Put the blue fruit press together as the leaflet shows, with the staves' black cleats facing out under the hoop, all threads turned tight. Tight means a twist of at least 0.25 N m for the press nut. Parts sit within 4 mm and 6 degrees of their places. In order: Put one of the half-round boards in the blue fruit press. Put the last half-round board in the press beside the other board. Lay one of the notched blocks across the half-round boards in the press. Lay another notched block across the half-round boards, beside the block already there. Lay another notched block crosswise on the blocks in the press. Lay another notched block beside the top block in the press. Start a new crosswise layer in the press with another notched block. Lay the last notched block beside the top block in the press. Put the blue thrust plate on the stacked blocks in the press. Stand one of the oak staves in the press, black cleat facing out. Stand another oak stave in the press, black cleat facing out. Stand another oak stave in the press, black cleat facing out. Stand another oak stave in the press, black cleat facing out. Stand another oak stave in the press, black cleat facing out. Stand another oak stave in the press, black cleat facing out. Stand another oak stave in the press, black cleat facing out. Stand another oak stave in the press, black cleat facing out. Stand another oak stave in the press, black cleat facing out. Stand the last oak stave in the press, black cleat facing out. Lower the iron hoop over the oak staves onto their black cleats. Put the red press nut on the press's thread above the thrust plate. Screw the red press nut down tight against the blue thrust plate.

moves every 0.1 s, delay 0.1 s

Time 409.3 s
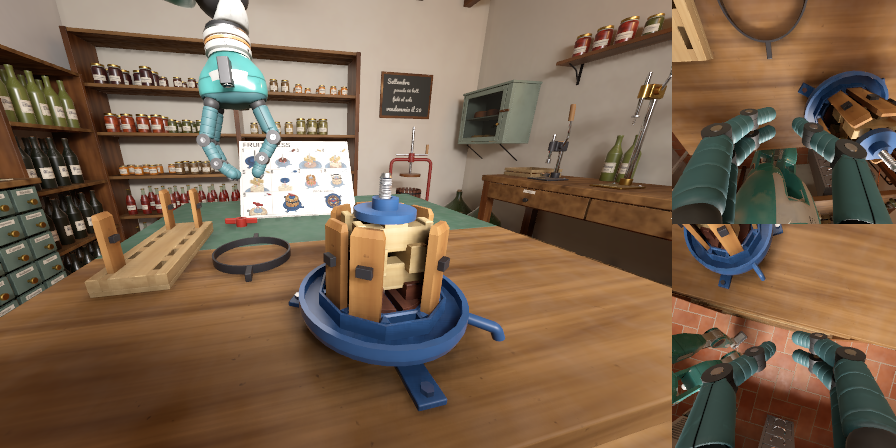C517 R583508283477591534586503551017t500482646i512517647m488517647e625455194 L464507347510599491595493531017t500518646i512483646m488483646e400444301 E524517

L465505504504448505500e476495482
L464505504503448505500e481495484
L464505504503448506500
L465507504501448506500
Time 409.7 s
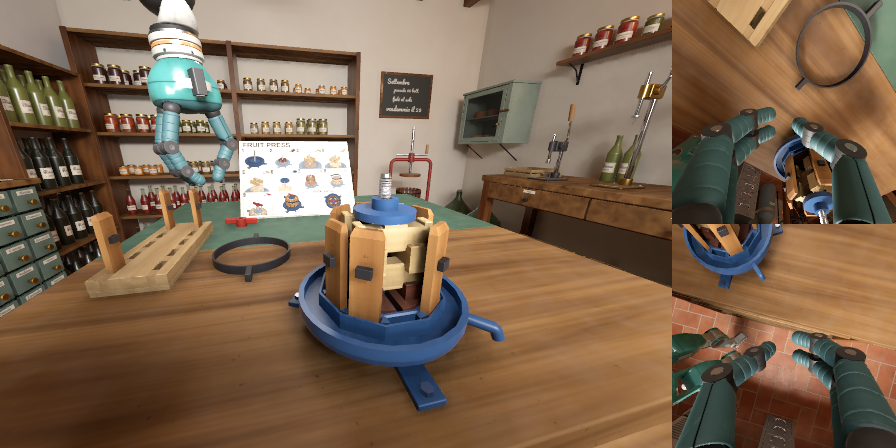C517 R583508283477591534586503551017t500482646i512517647m488517647e625455194 L450509349507600503553494584017t500518646i512483646m488483646e392443295 E524517

L464507504500447507500
L464506504499448507500
L464506504498447506500
L464506505497448505500e500501501
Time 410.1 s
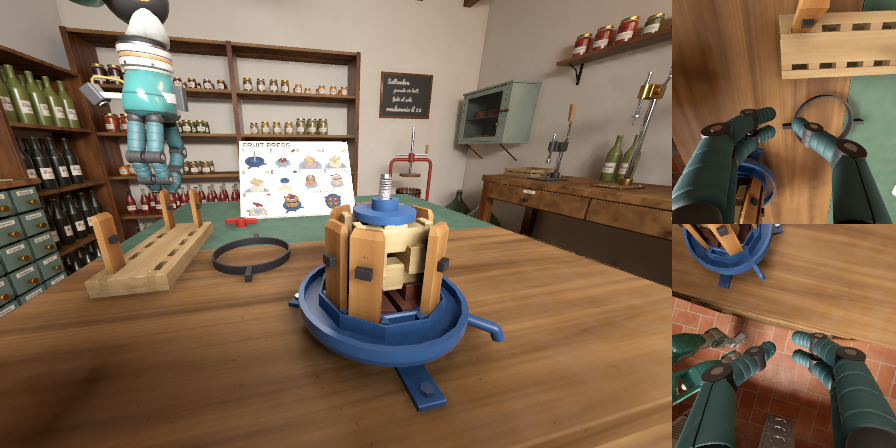C517 R583509283477591534586503551017t500482646i512517647m488517647e625456194 L434512351495600504478495597017t500518646i512483646m488483646e388444292 E524517

L464506505496448505500e502500502
L465506505495449504500e502503503
L466505505495450503500e502503503
L467506505495452502500
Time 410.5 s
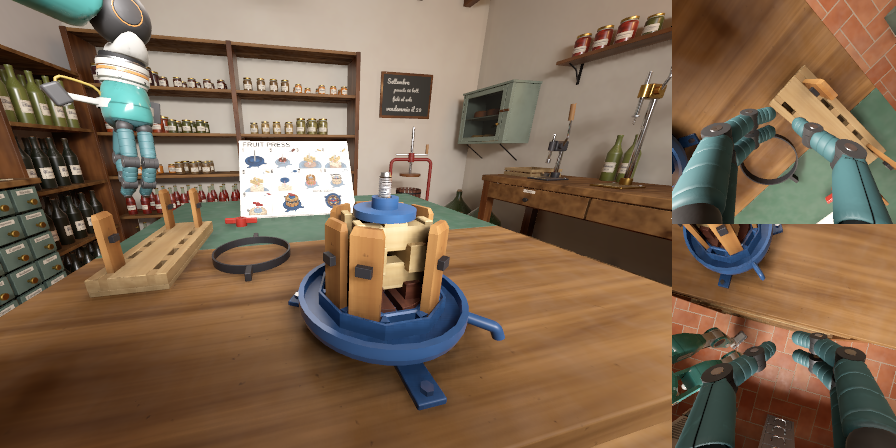C517 R583508283477591534586503551017t500482646i512517647m488517647e625455194 L416515353491599490411497546017t500518646i512483646m488483646e388444293 E524517

L471506504496459501500
L476504504497467501500
L482503502497476501500
L489502501498484500500
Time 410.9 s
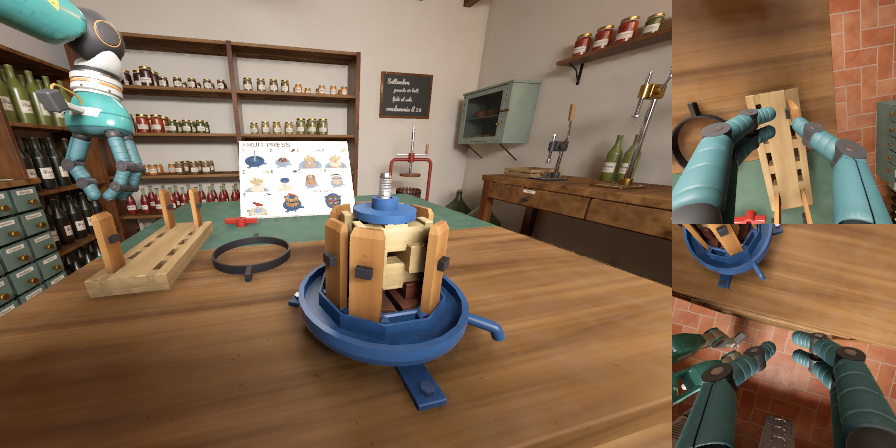C517 R583508283477591534586503551017t500482646i512517647m488517647e625455194 L405517355498598481400497494017t500518646i512483646m488483646e388446294 E524517

L495501501499492500500
L498500501500497500500
hold
hold
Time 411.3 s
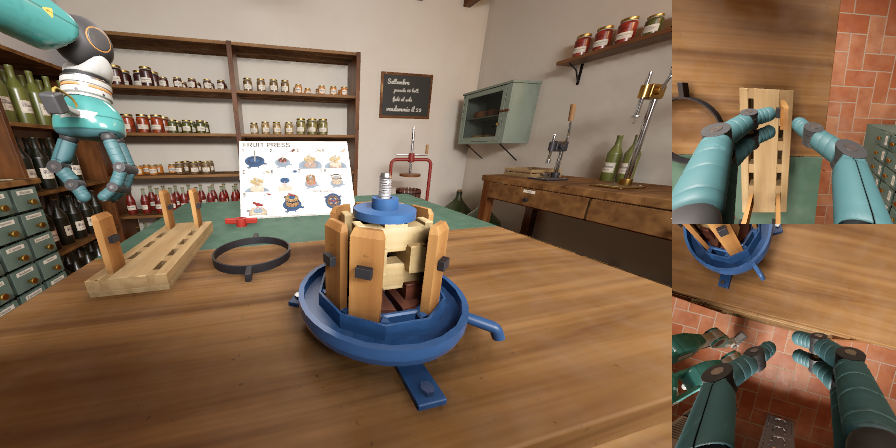C517 R583508283477591534586503551017t500482646i512517647m488517647e625455194 L402517355501598479402496478017t500518646i512483646m488483646e388447295 E524517

hold
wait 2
L499504502501501500500
L499509503501502499500
L499516503
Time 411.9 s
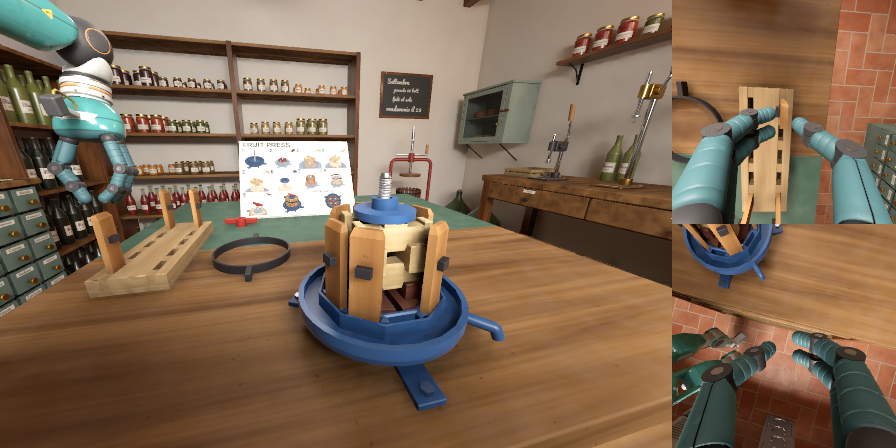C517 R583508283477591534586503551017t500482646i512517647m488517647e625455194 L402519356501598480402497479017t500518646i512483646m488483646e388448295 E524517

L500520501
L500518500
L500512500
L500506500
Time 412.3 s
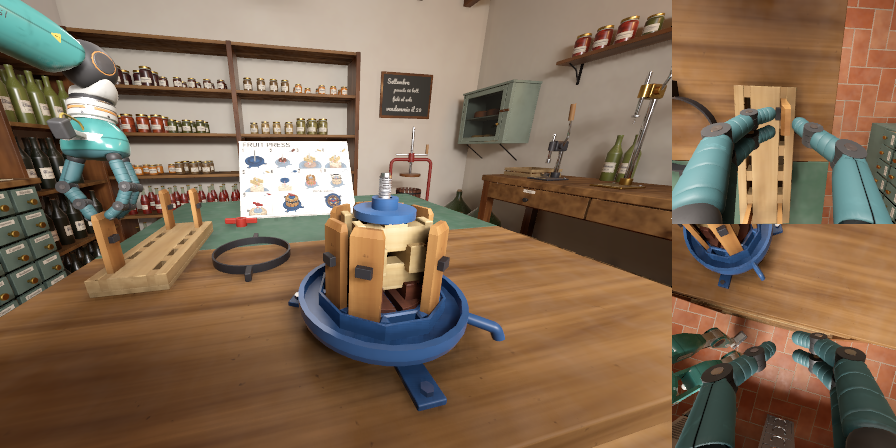C517 R583508283477591534586503551017t500482646i512517647m488517647e625455194 L402526356502598480402498480017t500518646i512483646m488483646e389450296 E524517

hold
hold
L500501500t500495500i500503500m500504500
Li500504500m500505500
Lt500495500
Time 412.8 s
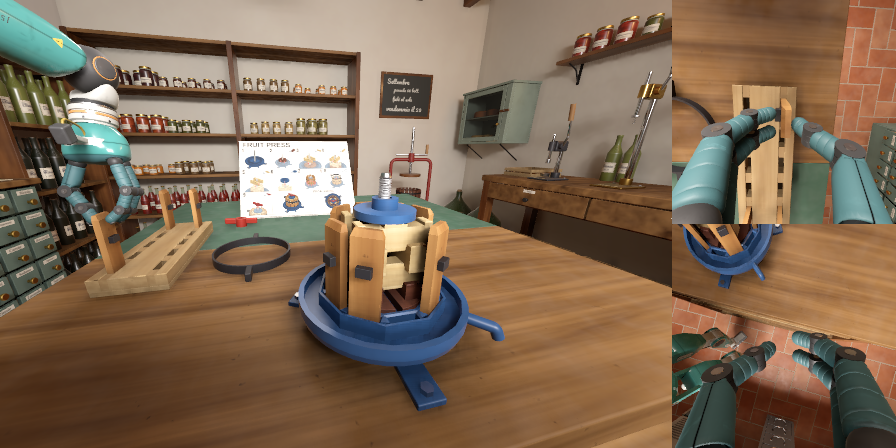C517 R583508283477591534586503551017t500482646i512517647m488517647e625455194 L402527356502598480402498480014t500516646i512484646m488485646e389451296 E524517

Lt500495500i500504500m500505500
Lt500495500i500504500m500505500
L500499500t500499500i500504500m500501500
L499492500t500494497i500503499m500504498
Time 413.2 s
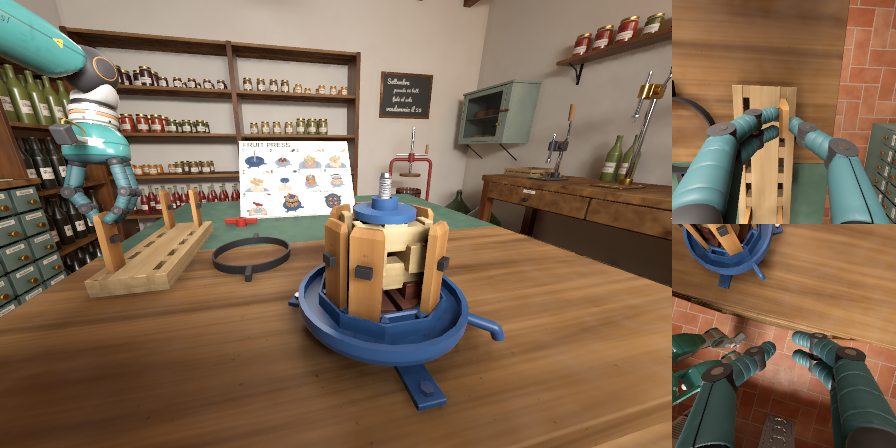C517 R583508283477591534586503551017t500482646i512517647m488517647e625455194 L402527356502598480402498480007t500512646i512487647m488488647e389451296 E524517

L500484500t500489494i500507497m500508496
L501478499t500484492i500510495m500512495
L505477497
L521478491500502500500i500511495m500512495
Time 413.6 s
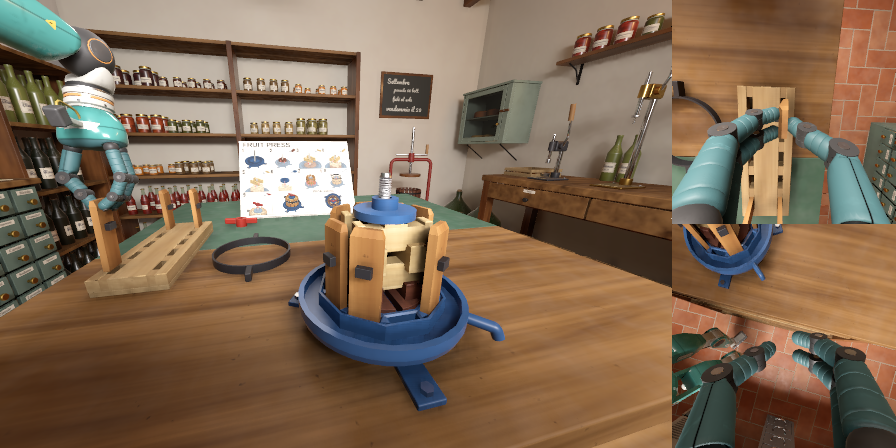C517 R583508283477591534586503551017t500482646i512517647m488517647e625455194 L403519355502598480402498480005t500510645i512488646m488489646e388448295 E524517

L538480483500503500500
L550483478500503500500e500487495
L559485475499504500500e506487499
L563486474499505499500e510489504
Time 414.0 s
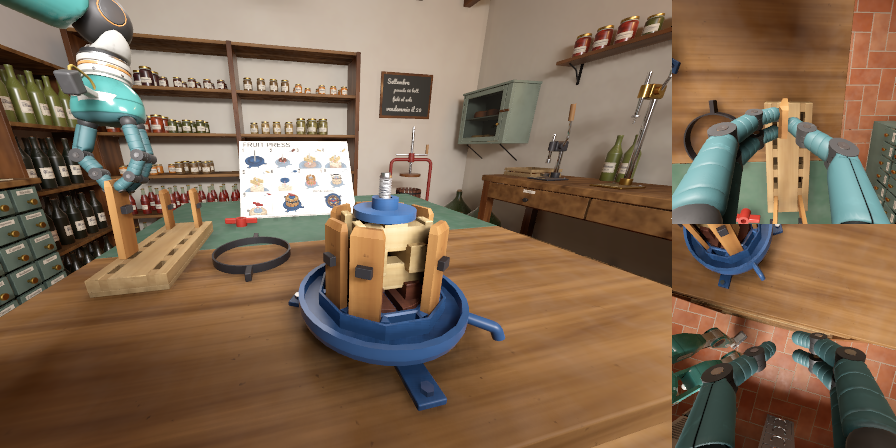C517 R583508283477591534586503551017t500482646i512517647m488517647e625455194 L420512348501598480401498484005t500510645i512488646m488489646e387444292 E524517

L563486475500507499500e514490507
L562490475499509499500e520490511
L563487475500510499500e525487512
L562489473499512499500e529487513
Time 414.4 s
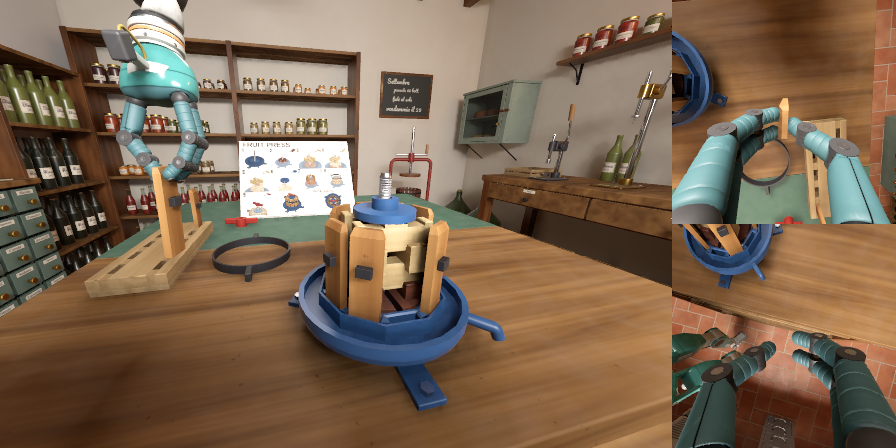C517 R583508283477591534586503551017t500482646i512517647m488517647e625456194 L447506336499598480400498496005t500510645i512488646m488489646e393440295 E524517

L561490471499514499500
L561489468500515499500
L559491466500514499500
L558493464499512499500
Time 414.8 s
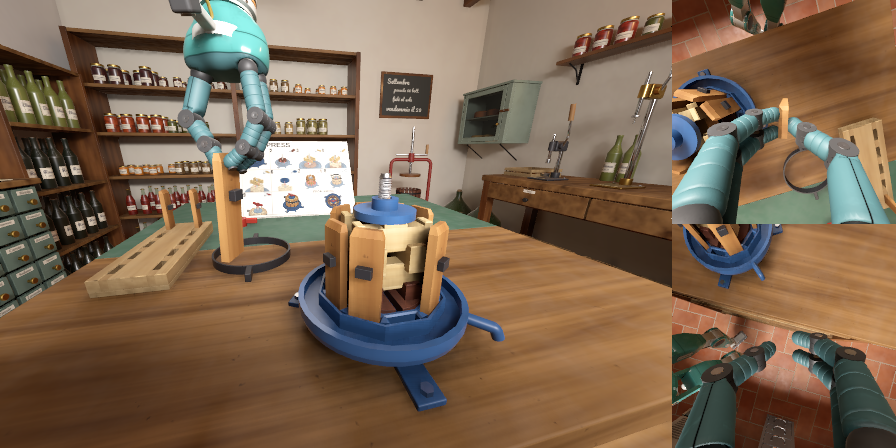C517 R583508283477591534586503551017t500482646i512517647m488517647e625455194 L474502323495598480401499517005t500510645i512488646m488489646e407434301 E524517

L557495465499509499500e545489508
L559497466500507499500e549490506
L561499469500505499500e554493504
L563503476499504499500e558498502
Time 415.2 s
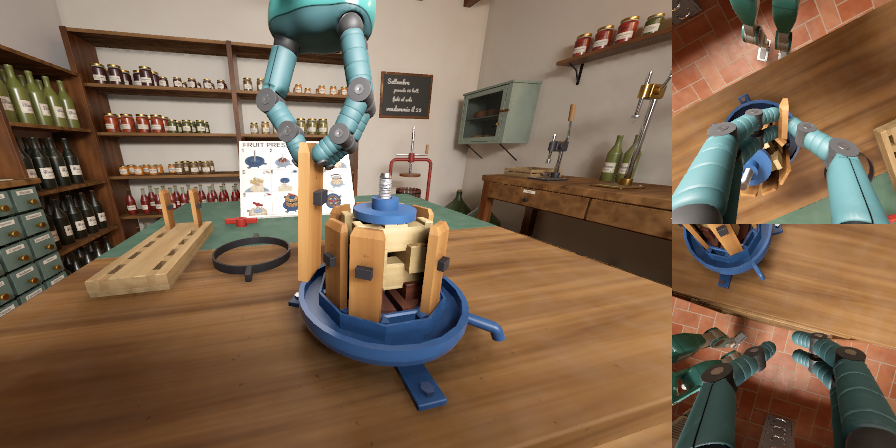C517 R583508283477591534586503551017t500482646i512517647m488517647e625455194 L500500307493598481405499530005t500510645i512488646m488489646e428429305 E524517

L564506484499503499500
L565510496500503499500
L563513510500502499500
L552515529500496499500
